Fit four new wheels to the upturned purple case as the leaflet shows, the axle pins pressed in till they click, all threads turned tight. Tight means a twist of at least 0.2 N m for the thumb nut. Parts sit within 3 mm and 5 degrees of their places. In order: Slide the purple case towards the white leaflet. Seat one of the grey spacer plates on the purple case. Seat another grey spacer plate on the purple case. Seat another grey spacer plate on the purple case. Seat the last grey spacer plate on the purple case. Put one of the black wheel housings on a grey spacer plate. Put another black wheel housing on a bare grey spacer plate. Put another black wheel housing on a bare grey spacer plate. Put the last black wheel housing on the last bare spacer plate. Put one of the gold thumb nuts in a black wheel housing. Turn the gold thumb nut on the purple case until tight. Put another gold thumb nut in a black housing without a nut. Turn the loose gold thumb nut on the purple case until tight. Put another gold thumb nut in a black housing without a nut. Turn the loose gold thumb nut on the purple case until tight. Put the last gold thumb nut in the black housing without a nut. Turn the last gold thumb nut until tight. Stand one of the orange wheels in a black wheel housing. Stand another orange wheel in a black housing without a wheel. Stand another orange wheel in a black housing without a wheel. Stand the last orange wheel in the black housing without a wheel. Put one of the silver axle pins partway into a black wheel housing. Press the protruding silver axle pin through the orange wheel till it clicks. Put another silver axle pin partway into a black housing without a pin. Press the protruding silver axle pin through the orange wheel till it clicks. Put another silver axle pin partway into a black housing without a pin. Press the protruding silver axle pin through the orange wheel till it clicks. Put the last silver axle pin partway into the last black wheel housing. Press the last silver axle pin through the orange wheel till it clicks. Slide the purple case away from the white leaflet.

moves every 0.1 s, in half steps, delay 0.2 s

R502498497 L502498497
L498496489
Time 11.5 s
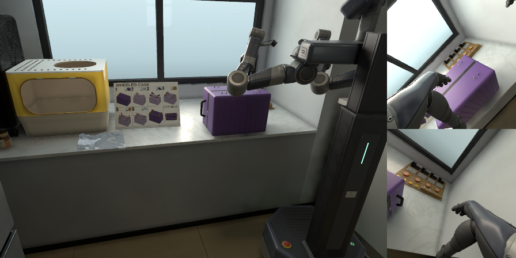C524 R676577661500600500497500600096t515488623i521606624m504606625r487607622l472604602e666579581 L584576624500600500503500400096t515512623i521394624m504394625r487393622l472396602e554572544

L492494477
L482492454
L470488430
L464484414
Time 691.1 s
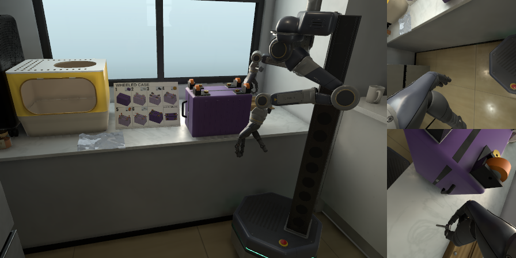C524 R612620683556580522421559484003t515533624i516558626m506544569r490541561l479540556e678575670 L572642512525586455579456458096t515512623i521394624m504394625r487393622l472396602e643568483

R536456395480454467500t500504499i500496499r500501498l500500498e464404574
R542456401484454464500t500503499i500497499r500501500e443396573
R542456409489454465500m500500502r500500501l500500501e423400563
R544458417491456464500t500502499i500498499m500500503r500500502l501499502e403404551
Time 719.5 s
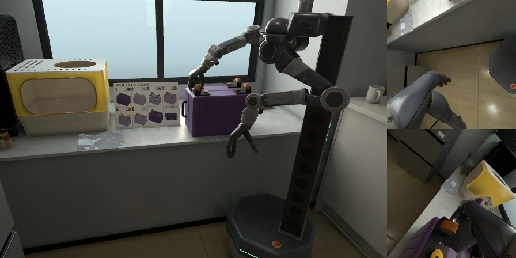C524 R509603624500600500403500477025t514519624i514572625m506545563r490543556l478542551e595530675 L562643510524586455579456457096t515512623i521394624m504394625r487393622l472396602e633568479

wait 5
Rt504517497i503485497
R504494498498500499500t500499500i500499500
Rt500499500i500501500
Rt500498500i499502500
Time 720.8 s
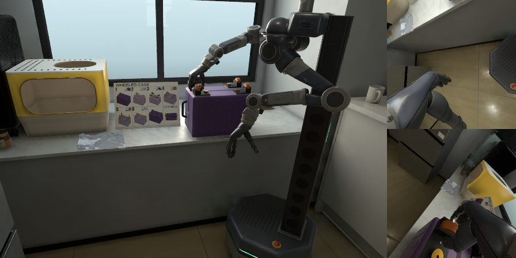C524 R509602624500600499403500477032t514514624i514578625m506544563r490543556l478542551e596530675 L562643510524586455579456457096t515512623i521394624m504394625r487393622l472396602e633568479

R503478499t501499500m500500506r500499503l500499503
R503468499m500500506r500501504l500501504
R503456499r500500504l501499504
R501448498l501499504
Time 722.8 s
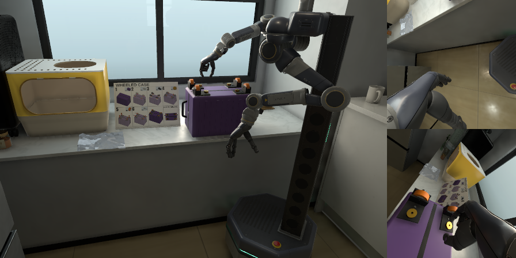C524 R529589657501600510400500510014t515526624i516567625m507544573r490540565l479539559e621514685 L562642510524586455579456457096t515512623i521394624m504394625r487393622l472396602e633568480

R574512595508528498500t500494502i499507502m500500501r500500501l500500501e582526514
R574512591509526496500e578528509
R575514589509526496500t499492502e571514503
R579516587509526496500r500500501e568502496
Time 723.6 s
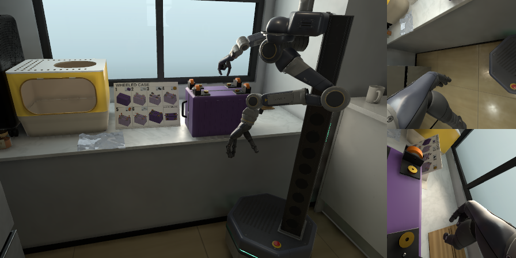C524 R562596698511597520413500549017t515524625i515569626m507544574r490540566l478539559e654521687 L562642510524586455579456457096t515512623i521394624m504394625r487393622l472396602e633568480

R588526576508526495500e550506486
R589528574508526495500e546510485
R590532572506526494500e543514486
R589536569506526494500e538522488
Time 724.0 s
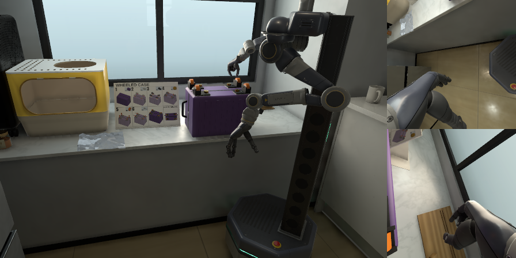C524 R582602716518596522424500565017t515524625i515569626m507544574r490540566l478539559e665522684 L562642510524586455579456457096t515512623i521394624m504394625r487393622l472396602e633568480

R588542567506526494500e529522490
R589546565506524494500e528526489
R588550559507524492500e525532489
R586556556506524494500e517536494
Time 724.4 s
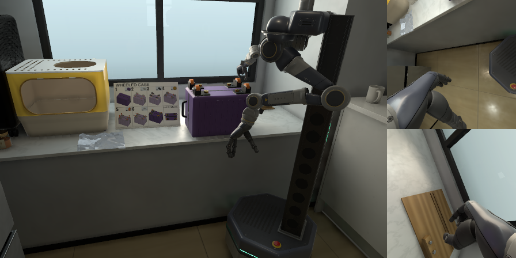C524 R601611731526594521438500578017t515524625i515569626m507544574r490540566l478539559e673527681 L562643510524586455579456457096t515512623i521394624m504394625r487393622l472396602e633568480

R581562551506522494500
R576570545504520493500
R568580538503518495500
R559588533503516495500e490562497
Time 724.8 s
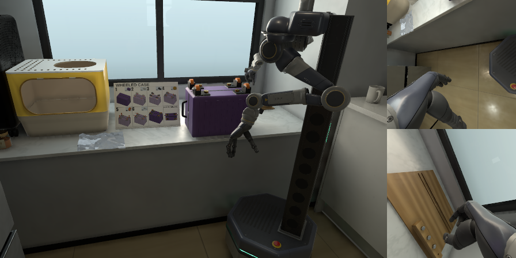C524 R620625743534592519452500588017t515524625i515569626m507544574r490540566l478539559e675536680 L562642510524586455579456457096t515512623i521394624m504394625r487393622l472396602e633568480

R547594523502512497500e483564497
R530594516503508499500e477568496
R516574508503504499500
R508548502501502498500
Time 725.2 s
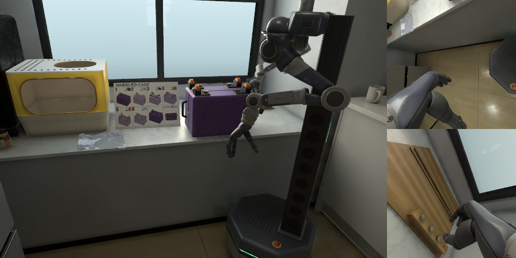C524 R631646749538591516461500592017t515524625i515569626m507544574r490540566l478539559e672551679 L562642510524586455579456457096t515512623i521394624m504394625r487393622l472396602e633568480

R503522499
hold
hold
hold
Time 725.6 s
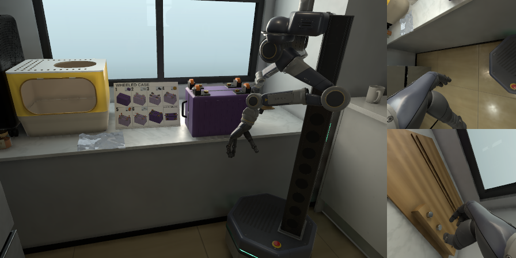C524 R632652749539591516462500592017t515524625i515569626m507544574r490540566l478539559e670556678 L562642510524586455579456457096t515512623i521394624m504394625r487393622l472396602e633568480

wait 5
R497496498
hold
hold
hold
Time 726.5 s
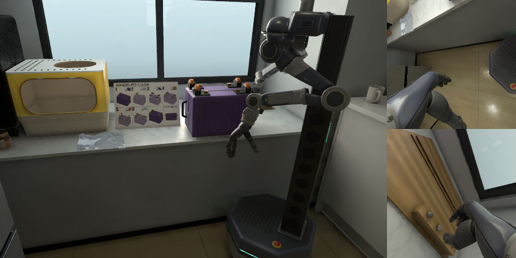C524 R631652749539591516462500592017t515524625i515569626m507544574r490540566l478539559e670556678 L562642510524586455579456457096t515512623i521394624m504394625r487393622l472396602e633568480

R501506498
R503516499
R503526499
R504532500
R504530500502500501500
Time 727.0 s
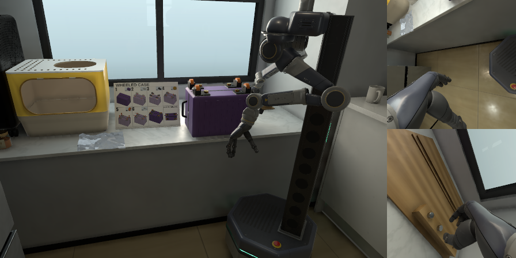C524 R632655749539591516462500592017t515524625i515569626m507544574r490540566l478539559e668558678 L562642510524586455579456457096t515512623i521394624m504394625r487393622l472396602e633568480

R503526499
R503518499
R503512499
hold
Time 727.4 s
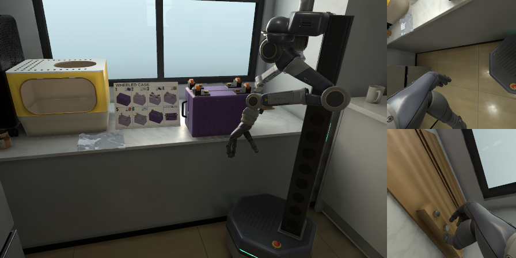C524 R632661750539591516462500592017t515524625i515569626m507544574r490540566l478539559e666563677 L562642510524586455579456457096t515512623i521394624m504394625r487393622l472396602e633568480

hold
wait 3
Rt500507500i500495500
hold
Rt500506500i500494500
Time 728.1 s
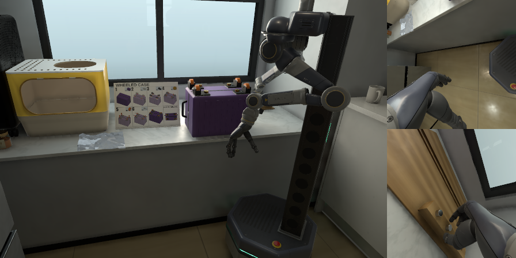C524 R633662750539591517462499592017t515524625i515569626m507544574r490540566l478539559e666564677 L562642510524586455579456457096t515512623i521394624m504394625r487393622l472396602e633568480

Rt500505500i500494500
Rt500504499i500496499
Rt501509498i501492498m500500498r500500498l501500498
Rt501507498i501494498m500500497r500500497
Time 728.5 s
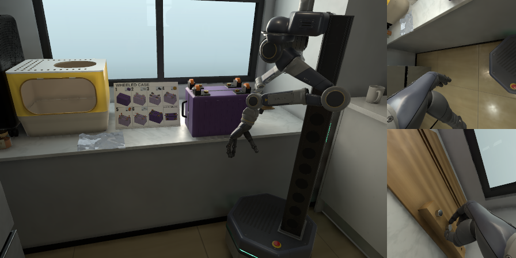C524 R633662750539591517462499592006t515532625i515561626m507544574r490540566l478539559e666563677 L562642510524586455579456457096t515512623i521394624m504394625r487393622l472396602e633568480

Rm500500497r500500497l501500497
Rm500500497r500500497
Rt501507498m500500497r500500497l500500498
Rm500500497r500500497l500500498
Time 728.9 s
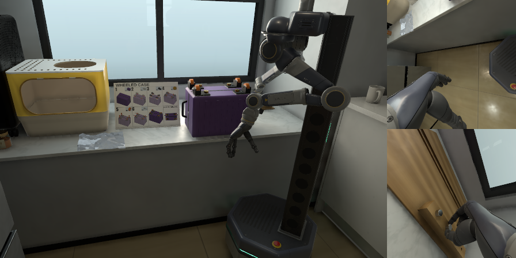C524 R633662750539591517462499592004t515533624i516560625m507544570r490540563l479539556e666563677 L562642510524586455579456457096t515512623i521394624m504394625r487393622l472396602e633568480

Ri501494498m500500497r500500497l500500498
R501498498t501508498m500500497l500501498
Rm500500497r500501498l500501498
Ri501493498m500500497
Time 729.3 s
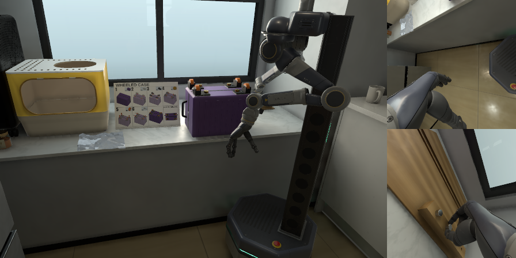C524 R633662750539591517462499592004t515533624i516560625m507544567r490540559l479540554e666563677 L562642510524586455579456457096t515512623i521394624m504394625r487393622l472396602e633568480

Rm500501498r500501498l500501498
Rt501509498m500501498
Ri501492498r500501499l500501499
Rt501509497r499501499l500501499
R501496498
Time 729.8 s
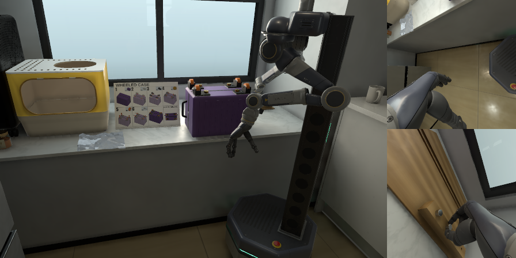C524 R633662750539591516462499592004t515533625i516560625m507545563r490541557l478541551e666563677 L562642510524586455579456457096t515512623i521394624m504394625r487393622l472396602e633568480

R501488498t501508498i501493498r500501499e501488505
R501480498t500507498
R499474497r500501500
R501470498t500506498m500500501l501500501
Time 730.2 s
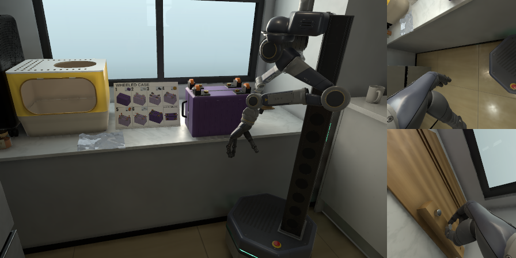C524 R633660750539591517462499592004t515534624i516560625m507545563r490542556l478542551e667561677 L562642510524586455579456457096t515512623i521394624m504394625r487393622l472396602e633568480

R499468497t501506498i501494498
R499470497r500500501
R501474498i501493498
R500482500t501509498i502491497
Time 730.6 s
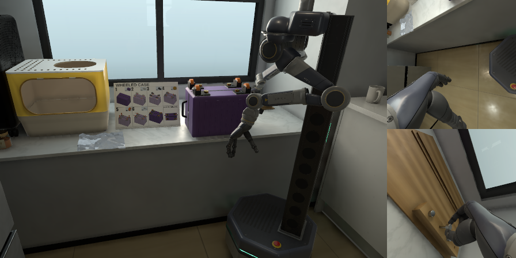C524 R633654750539591517462499592004t515534624i516560625m507545564r490543557l479542552e670557678 L562642510524586455579456457096t515512623i521394624m504394625r487393622l472396602e633568480

Rr500501499
R499498497t501510497i502490497m500500499l500500499
Ri501490497
hold
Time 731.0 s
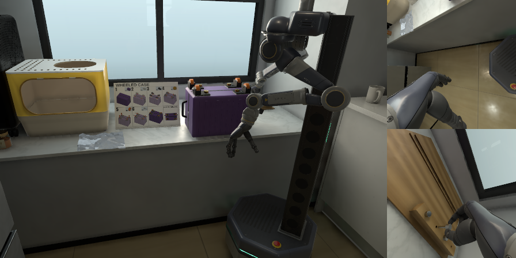C524 R633652750539591517462499592003t515534624i517560625m507545563r490543556l478542551e670556678 L562642510524586455579456457096t515512623i521394624m504394625r487393622l472396602e633568480

R501492498 L501496498
R501480498e498478503 L501482498e500484500
R501464498e498462503 L499466497e500466500
R499452497e499454502 L499456497e500456500
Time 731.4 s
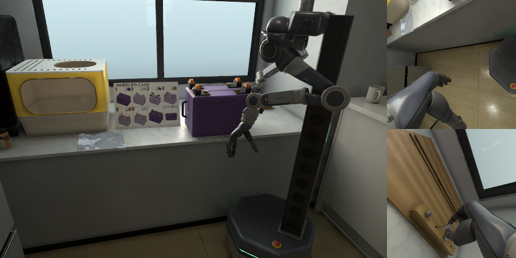C524 R633651750539591516462500592003t515534624i516560625m507545563r490543556l478542551e671554678 L562641510524586455579456457096t515512623i521394624m504394625r487393622l472396602e633567480

R499448497t501509498i501491497e502454501 L499452497e500456500
R499452497e502456501 L501454498e500456500
R501464498e497462501 L501466498e500460500
R501480498t501508498i501492498e496478500 L501482498e499474502
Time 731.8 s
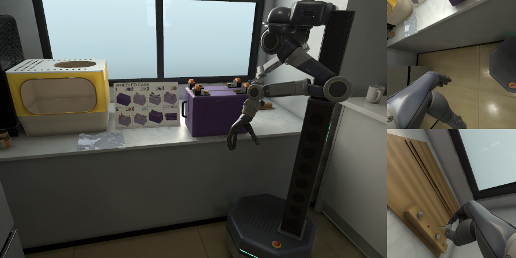C524 R633640750539591517462499592004t515534624i516560625m507545563r490543556l478542551e671544678 L562630510524586455579456457096t515512623i521394624m504394625r487393622l472396602e633557479

Rt501507498i501493498 L499496497
Rt501506498i501494498
Rt501505499i501495499m499500501r500499501l500499501
Rt500504499i501496499m499499503r500499502l500499502
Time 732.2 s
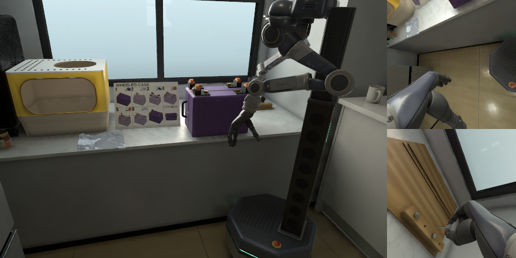C524 R633638750539591516462500592004t515534624i516560625m507545563r490543556l478542551e670541678 L562628510524586455579456457096t515512623i521394624m504394625r487393622l472396602e633554480

Rt500505498i501495498
R507496492499502497500t500504499i500495499
R519492488496508495500i500495499m500500502r500499501l501500501
R539486474489520491500t501508498i501492498m500500501r500500501
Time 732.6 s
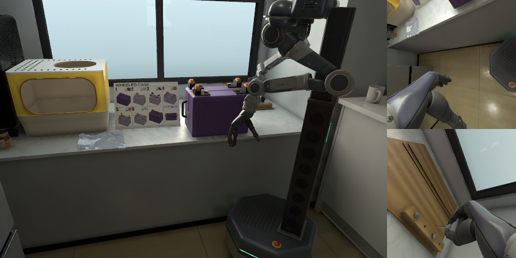C524 R633638749539590516462500593004t515534624i516561625m506544565r490542558l478541553e670541678 L562628510524586455579456457096t515512623i521394624m504394625r487393622l472396602e633554480

R560480459480532486500m500501499r499500499l500500499
R570476441474540485500e514468504
R571472428470546484500t500507498i501493498e516468500
R564472417467548485500t500506498i501494498e515476498
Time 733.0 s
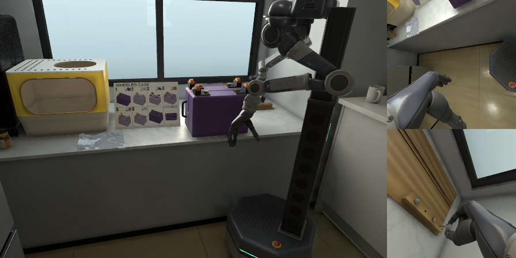C524 R645634741548587495483514598004t515534624i516560626m506545565r490542558l478541552e673536678 L562628510524586455579456457096t515512623i521394624m504394625r487393622l472396602e633554480

R553472411466546487500l501500501e514484497
R537472406465546488500t500505499m500499501r500500501e512490496
R525472403465548493500t501507498i501493498e514496492
R510472401464548497500t501510497i501490497e515500490
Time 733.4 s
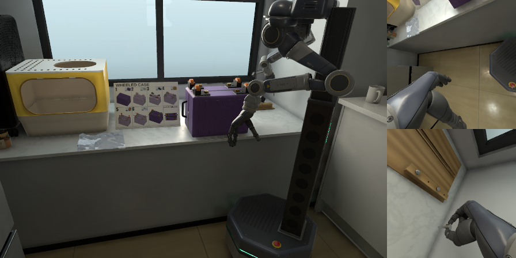C524 R657628721548577458519538591004t515534624i516560625m506545565r489542558l478541553e677532677 L562628510524586455579456457096t515512623i521394624m504394625r487393622l472396602e633554480

R499474400462550501500m500501498r500501499l500500499e512504491
R485474405463548504500r500501498l500501498
R470474410464548506500m500501498
R457474416464548509500
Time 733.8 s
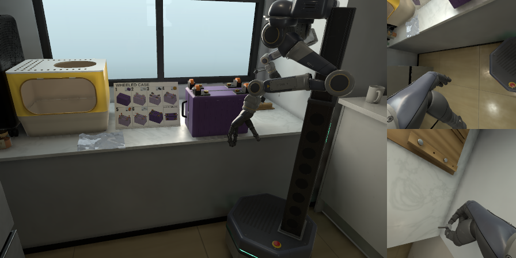C524 R655621696523560423549561562003t515534624i516560625m506545564r490543557l478541552e681533675 L562628510524586455579456457096t515512623i521394624m504394625r487393622l472396602e633554480

R447476424465548512500t501508498i501492498m500500499e508522486
R438476433466548515500e504510493
R425474442468548518500e500514496
R419474456471548522500t500506499i501494498m500500501e500510496
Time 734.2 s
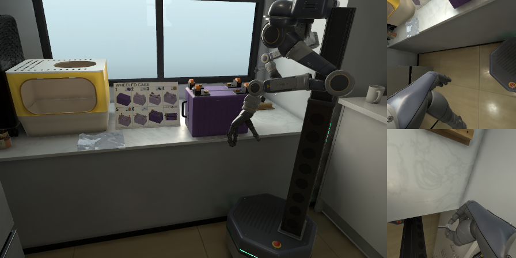C524 R644616682492541409558576530004t515534624i516560626m506545563r490543557l478542551e682537672 L562628510524586455579456457096t515512623i521394624m504394625r487393622l472396602e633554480

R416476469472548523500t500504499i501495498m500499502r500500501l501499501e502512492
R414478481476548525500i500496499m500499503r500499502l501499502e500532488
R411476493477548526500t500503499i500497499m500499504r500499503l501499503e502542480
R412476508480548530500t501504499m500500504r500499503l500499503e501544479
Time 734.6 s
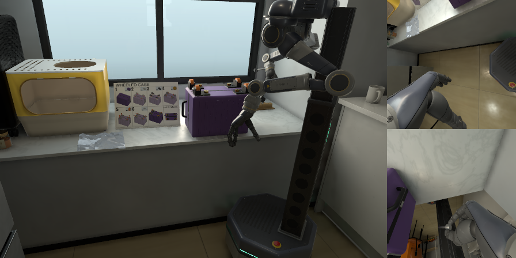C524 R625610675456519412548587494004t515533625i516560625m506544565r490542558l478541552e683541670 L562628510524586455579456457096t515512623i521394624m504394625r487393622l472396602e633554480

R413478520484548530500m500500503r500499503
R423480524488542528500i501495499
R434484521491532523500t500507498i501493498r500500501
R448490513494520515500i501492498m500500498r500501498l501500499
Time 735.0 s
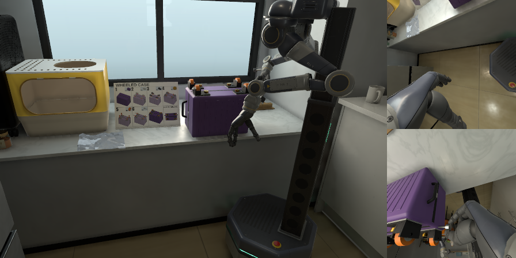C524 R605605679427496431523593470004t515533624i515561626m506544569r490541561l478540555e682550666 L562628510524586455579456457096t515512623i521394624m504394625r487393622l472396602e633554480

R461494503497510505500i501494498
R474496496t501506498
R487498495502502501500t501505499l500501499
R495500497t501506499i501493498
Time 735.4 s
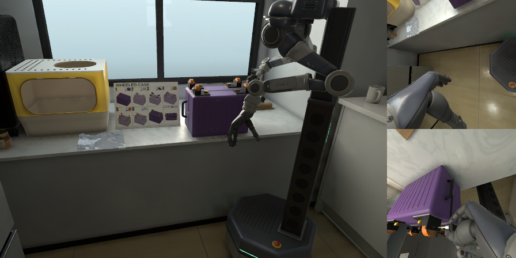C524 R596603681422489439514593466003t515534624i516560625m506544567r490542560l479540554e680554665 L562628510524586455579456457096t515512623i521394624m504394625r487393622l472396602e633554480

Rt500509497i501490497m500500499r500500499
R499498497t500510497m500501498r500501498l500501499
Rt500509498i501492498m500500497l500501498
Rt501508498m500501498r500501498
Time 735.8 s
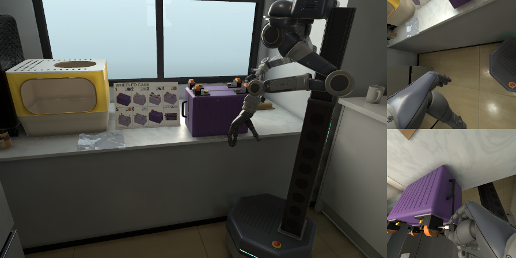C524 R595603681421489439513593466003t515534624i516560625m507544566r490542559l478541553e680555665 L562628510524586455579456457096t515512623i521394624m504394625r487393622l472396602e633554480

Rt501507498i501493498m500500499
Rt501505499i501495499m500500501r500499500l501499501
Rt501504499i501496499m500499502r500499502l501499502
Rt500503499i500497499m500499503r500499503l501499503
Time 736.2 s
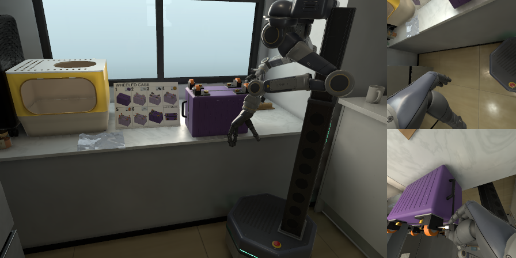C524 R595603681421489439513593467004t515534625i516560626m507545564r490543557l478542552e680555665 L562628510524586455579456457096t515512623i521394624m504394625r487393622l472396602e633554480

R498500496t500502499i500497499m500500504r500499503l500499503
R496500495m500500504r500499503l500499503
R493500496497500501500m500500503r500499503
R491500495t501505499i501495498e495498504
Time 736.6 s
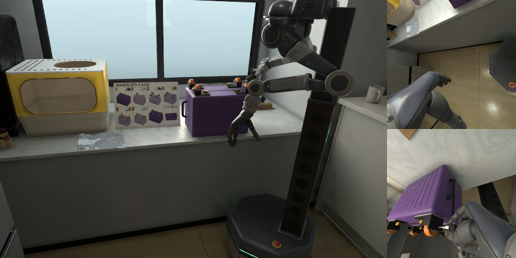C524 R595603681421489439513593467004t515533624i515561626m507544569r490541561l478540555e680555665 L562628510524586455579456457096t515512623i521394624m504394625r487393622l472396602e633554480

R493500496t500507499i501493498m500500499r500500499l501500499
R496500495t500509498i501492498m500500497r500501498l500501498
Rt501511497i502490497r500500497l501501498
R497498498t501509497i501491497m500500497r500500497l500501498
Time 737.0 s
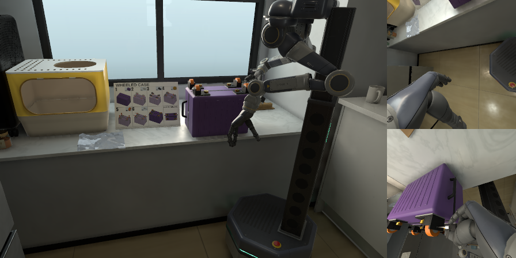C524 R593603680421488440513593465003t515534625i516560625m507544569r490541561l479540555e679555666 L562628510524586455579456457096t515512623i521394624m504394625r487393622l472396602e633554480

R497498498t501506498i501494498m500500497r500501497l500501498
R497498498t501504499i501495499m500501498l500500499
R498500496i501496499m500500501r500501500
R498500496r500500502l500499501
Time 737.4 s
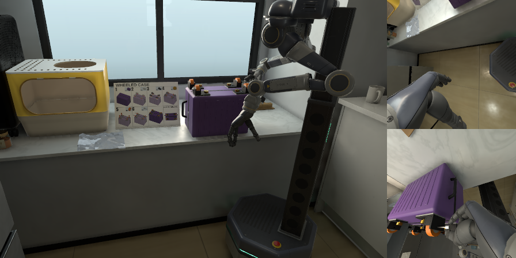C524 R593603680421488440513593465004t515534624i516560626m507544565r490542558l478541553e679555666 L562628510524586455579456457096t515512623i521394624m504394625r487393622l472396602e633554480

Rt500504499i500496499m500500503l500499502
R498498499t500503499i500497499r500499502
Rm499500503r500499502l501500502
Rt500502499i500497499r500499502l501500502
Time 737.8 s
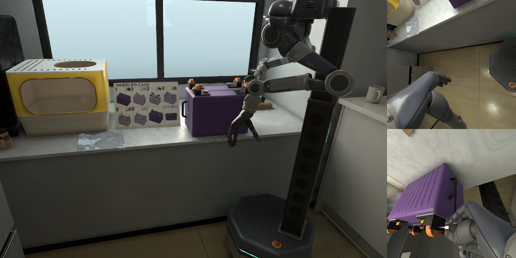C524 R592603680421488439513593465004t515533625i516561626m507544568r490542560l478540555e679555666 L562628510524586455579456457096t515512623i521394624m504394625r487393622l472396602e633554480

Rt500504499i500495499
R499498497t501508498i501492497m500500499r499500500l500500499
R496498495t501511498i502489497m500500497r499501497l500500498
R493498496t501510498i502491497
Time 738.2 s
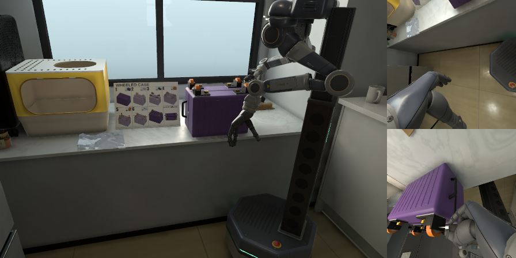C524 R592603680421488439513593465003t515533624i516560625m506544569r490541562l479540556e679555666 L562628510524586455579456457096t515512623i521394624m504394625r487393622l472396602e633554480

R490500497m500500497r500501497l500501498
R492500498t501507498i501493498m500500497r500501497l500501498
R495498497t500505498i500495498m500501498r500501498
R498498496t501504499i500496499m501500500r500501500
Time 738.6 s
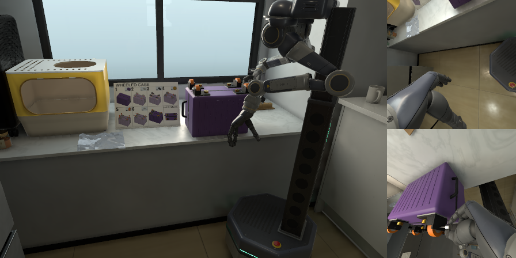C524 R590603680421488439513593465003t515534625i516560625m506544566r490542558l478541553e678555666 L562628510524586455579456457096t515512623i521394624m504394625r487393622l472396602e633554480

Rt501503499i500497499m500500502r500499502l501499501
Rt501505499i501495499m500499503r500499503l501499502
hold
Rm500500501
